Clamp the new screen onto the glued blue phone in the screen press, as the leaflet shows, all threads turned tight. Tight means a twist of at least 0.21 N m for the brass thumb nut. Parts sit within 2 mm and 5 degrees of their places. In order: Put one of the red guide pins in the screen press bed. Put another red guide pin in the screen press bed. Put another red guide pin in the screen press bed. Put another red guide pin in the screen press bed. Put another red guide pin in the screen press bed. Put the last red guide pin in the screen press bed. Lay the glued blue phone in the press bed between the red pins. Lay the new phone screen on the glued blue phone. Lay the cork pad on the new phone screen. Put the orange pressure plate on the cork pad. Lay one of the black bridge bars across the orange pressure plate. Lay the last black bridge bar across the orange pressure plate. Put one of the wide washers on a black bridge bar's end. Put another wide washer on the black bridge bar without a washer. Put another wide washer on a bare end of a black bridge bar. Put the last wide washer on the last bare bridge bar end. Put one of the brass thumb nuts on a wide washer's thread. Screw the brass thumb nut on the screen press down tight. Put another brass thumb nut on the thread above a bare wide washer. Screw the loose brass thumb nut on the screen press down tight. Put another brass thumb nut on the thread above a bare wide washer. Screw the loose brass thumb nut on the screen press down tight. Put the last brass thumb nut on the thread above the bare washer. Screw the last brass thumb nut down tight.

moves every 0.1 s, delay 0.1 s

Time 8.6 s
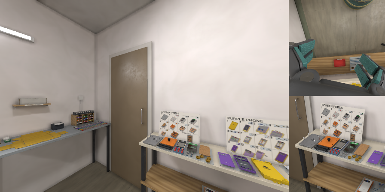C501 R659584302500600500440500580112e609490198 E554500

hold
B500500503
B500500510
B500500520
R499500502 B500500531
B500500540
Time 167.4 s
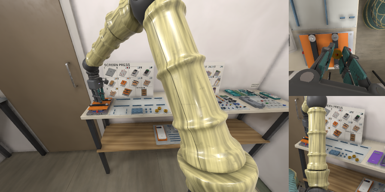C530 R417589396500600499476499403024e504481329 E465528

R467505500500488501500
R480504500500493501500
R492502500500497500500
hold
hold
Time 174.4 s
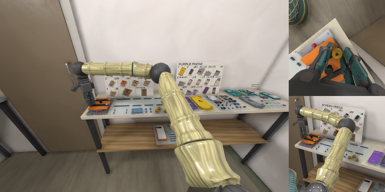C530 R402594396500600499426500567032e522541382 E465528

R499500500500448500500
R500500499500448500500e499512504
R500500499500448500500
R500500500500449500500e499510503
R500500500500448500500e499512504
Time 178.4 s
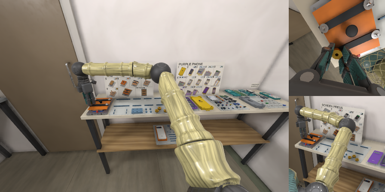C530 R402595396499600499570500429024e522540382 E465528

R500500500500552499500
R500499500500551500500e498488495
R500499500500552499500
R500499500500552499500e498487494
R500499500500552500500
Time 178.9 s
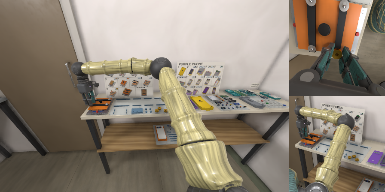C530 R402595396499600499481499402024e522533379 E465528

R500499500500552500500e498486493
R500499500500553499500
R500499500500553499500e496484491
R500499500500554499500
R500499500500555499500e495483489
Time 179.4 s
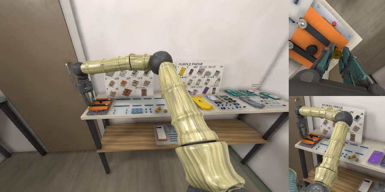C530 R402595396499600499408499461024e520526375 E465528

R500499500500555499500e495484489
R501499500500555499500e494483488
R501499500500555499500
R501499500500555499500e492481486
R500499500500554498500
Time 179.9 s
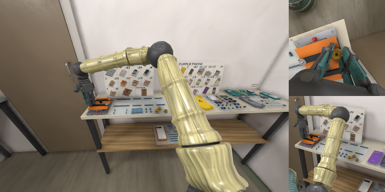C530 R402595396499600499420500559024e518516369 E465528

R501499500500552498500e490483485
R501499500500534499500
R501499500500513499500
hold
hold
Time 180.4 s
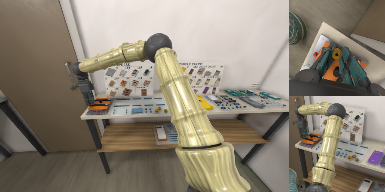C530 R402595396499600499469501595024e515509363 E465528

R501499500500496500510
R501499500500489500508
R501499500500471500500e504510509
R499500500500454500500e506517514
R499501500500447500500e507520515
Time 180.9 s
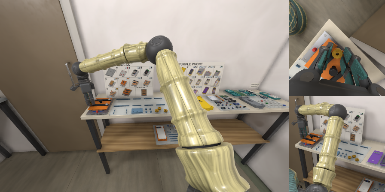C530 R402595396499600499441500581032e516511365 E465528

R500500499500447500500
R500499499500446500500e506519514
R499499499500446500500
R500502500500446500500e504519512
R500501500500446500500
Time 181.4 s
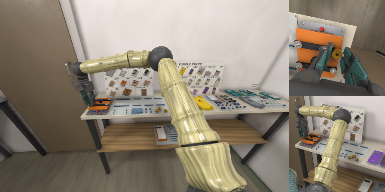C530 R402595396500600499400500504032e519521372 E465528

R500500500500445500500e504518511
R499499499500445500500
R500501499499446500500e503517509
R500500499499446500500
R499500500500447501500e502516508
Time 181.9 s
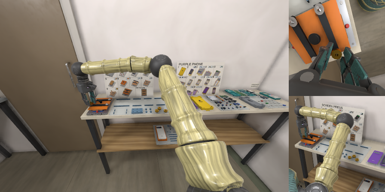C530 R402595396500600499453499412032e521530378 E465528

R499500499500448501500
R500500500500449500500e501513506
R500500500500448500500e501515506
R500500500500448500500
R500500499500449500500e501513505
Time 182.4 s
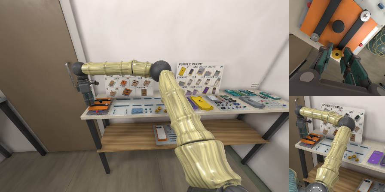C530 R402595396499600499547500412032e522537381 E465528

R499499499500448501500
R499500499500448500500e500513505
R500500500500448500500
R500500500500449500500e500511504
R500500499500449500500
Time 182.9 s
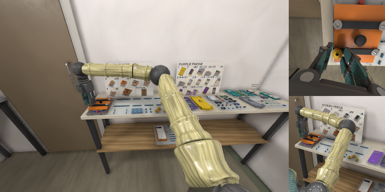C530 R402595396499600499599501489032e522544383 E465528

R500501500500449500500e499511503
R499500499500449500500
R500500500499448500500e499511503
R500499500499453501500
R500500500500465501500e500509503
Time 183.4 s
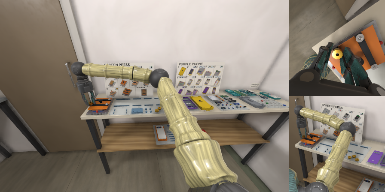C530 R402595396500600499566501575032e521549385 E465528

R500500499500479500485
R500500499500493500500
R499499500500505500500
R499499499500516500500
R499499499500527500500e500495499
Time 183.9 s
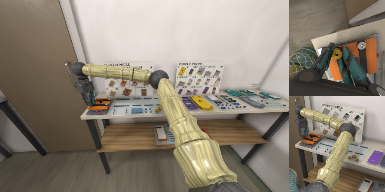C530 R402595396500600499550501587024e521551386 E465528

R499499499500540500492
R499499499500549500500e500490497
R499499499500552499500e500492497
R499499499500553499500
R499499499500552499500e500489496
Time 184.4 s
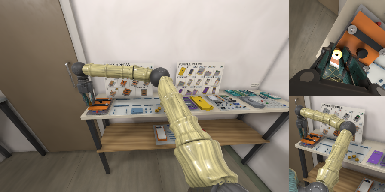C530 R402595396499600499597501524024e522547384 E465528

R499499499500552499500e500492497
R499499499500552499500
R499499499500553499500e499487495
R499499499500552499500
R499499499500552499500e498488495
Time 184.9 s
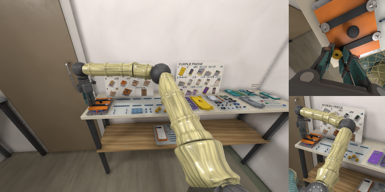C530 R402595396499600499574500433024e522541383 E465528

R499499499500552499500
R499499499500553499500e498488494
R499499499500552499500
R500499499500552499500e498487494
R500499499500552500500
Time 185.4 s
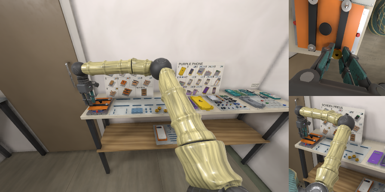C530 R402595396499600500485499401024e522534379 E465528

R500499499500552499500e497486493
R500499499500552499500
R500499499500552499500e497485492
R500499499500551499500
R500499500500552499500e496485490
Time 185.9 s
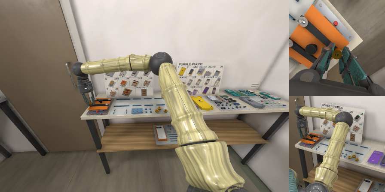C530 R402595396499600499410499457024e521527376 E465528

R500499500500552499500
R500499500500552499500e494484489
R500499499500552499500
R500499500500552499500e493483488
R500499500500552499500
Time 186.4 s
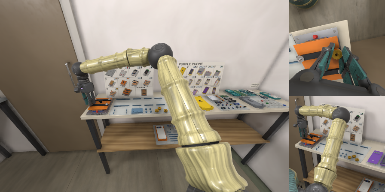C530 R402595396499600499414500550024e518517370 E465528

R500499500500552499500e492483486
R500498500500551499500
R500498500500544499500e492485487
R500498500500524499500
hold
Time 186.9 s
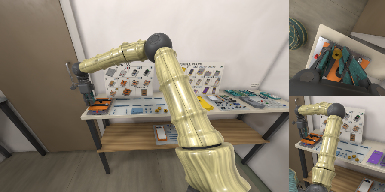C530 R402596396499600499483501599024e515509363 E465528

hold
R500498500500496500510
R500498500500489500508
R500499499500472500500e504510509
R500501499500455500500
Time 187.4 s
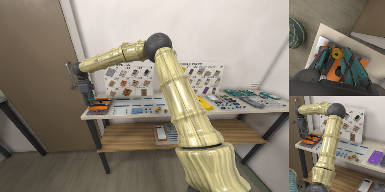C530 R402595396499600499473501596032e514509363 E465528

R500501500500448500500e507520516
R500500500500447500500
R500500500500446500500e506520514
R500500500500446500500
R500501500500445500500e505519513
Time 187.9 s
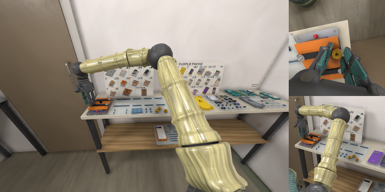C530 R402595396500600499405500531032e518518370 E465528

R499500499500446500500
R500501499500446500500e504518511
R499500499500446500500
R500500500500445500500e503517509
R500499500500446500500
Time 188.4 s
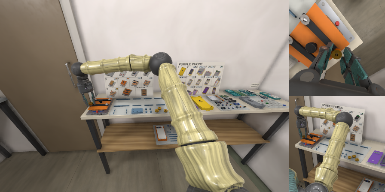C530 R402595396500600500424500435032e520527376 E465528

R500500499499447500500e502517508
R499500499499448500500
R499501500500449500500e502515507
R500500500500448501500
R500500499500449501500e502513506
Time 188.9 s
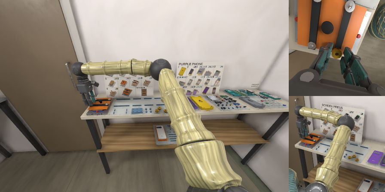C530 R402595396499600499512499401032e521535380 E465528

R500500499500449500500
R500500499500448500500e500513505
R499499500500448500500
R500500500500449500500e500513505
R499500499500449501500
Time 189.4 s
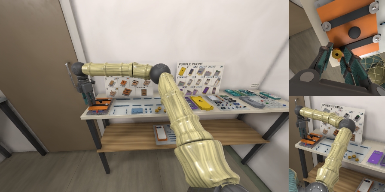C530 R402595396499600499589500454032e522542383 E465528

R500501499500448500500e500512504
R500500500500448500500
R500500500500448500500e499511503
R500500500500449500500
R500500500500454500500e499510503
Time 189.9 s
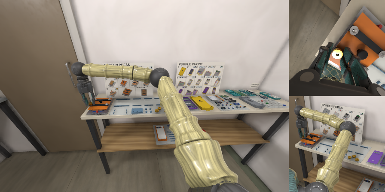C530 R402595396500600499588501547032e522547385 E465528

R499499500500465500500
R500500499500479500485
hold
R500500500500504500500
R499500499499516500500e500500500
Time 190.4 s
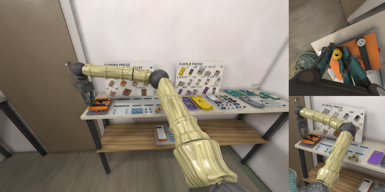C530 R402595396500600499560501580024e521550385 E465528

R499500499500528500500
R499500499500540500492e501494498
R499500499500549500500
R499500499500552500500e501491497
R499500499500552500500
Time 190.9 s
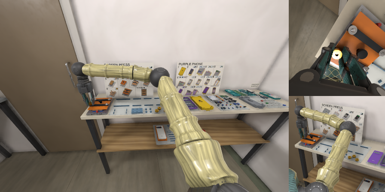C530 R402595396499600499597501526024e522547384 E465528

R499500499500552500500e501491497
R499500499500552500500
R499500499500552500500e500491497
R499500499500552499500
R499500499500552499500e499488495
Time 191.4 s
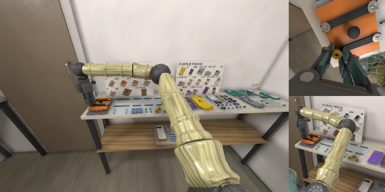C530 R402595396499600499582500443024e522542383 E465528

R499500499500552499500
R499500499500552499500e498488495
R499500499500551499500
R499500499500551500500e498487494
R499499499500552500500e498488494
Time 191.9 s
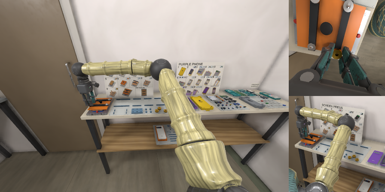C530 R402596396499600499489499401024e522535380 E465528

R499499499500553499500e498487493
R499499499500554499500
R499499499500554499500e496485492
R500499499500554499500
R500499499500554499500e496484490
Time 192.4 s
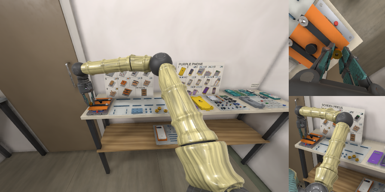C530 R402595396499600499411499455024e521528376 E465528

R500499499500555499500
R500499499500554499500e494483489
R500499499500554499500e493484489
R500499499500554499500
R500499499500554499500e491481486
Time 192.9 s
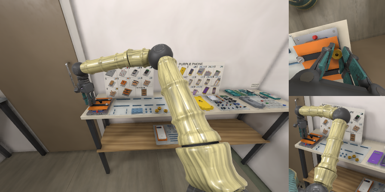C530 R402595396499600499415499552024e519518371 E465528

R500499499500555498500e491483487
R500499499499554499500
R500499500500540499500
R500499500500519499500
hold
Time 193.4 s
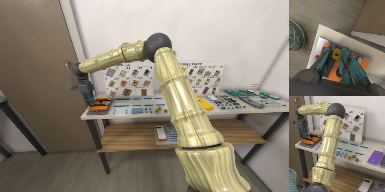C530 R402596396499600499485501599023e514509363 E465528

hold
R500499499500496500510e502505504
R500499499500489500508
R500499499500471500500
R500499500500454500500e507516514
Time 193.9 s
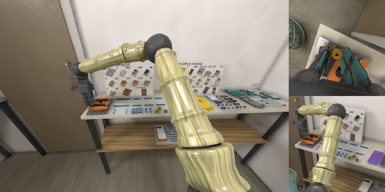C530 R402595396499600499474501597032e515509363 E465528

R500500500500447500500
R500501501500447500500e507521516
R499500499500446500500
R500501499499445500500e506520513
R500501499499445500500
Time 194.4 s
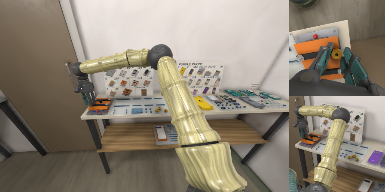C530 R402595396500600500405500531032e518519371 E465528

R500500500500446500500e505518511
R499499500500446500500
R499500500500446500500e503517510
R500500499500446501500
R500501499500448501500e504515508
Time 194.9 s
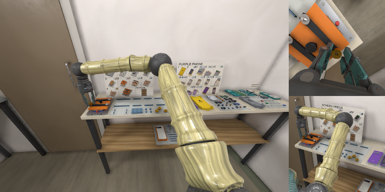C530 R402595396500600500424500435032e520528376 E465528

R500500499500448500500e502515507
R499501499500449500500e501516507
R500500500500448500500
R500500500500448500500e501513506
R499499500500448500500
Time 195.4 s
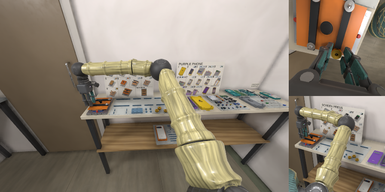C530 R402595396499600499511500401032e522535380 E465528

R500500499500448500500e500514506
R500500499500448500500
R500500500500448500500e500514505
R499500500500449500500
R499500499500448500500e500510503
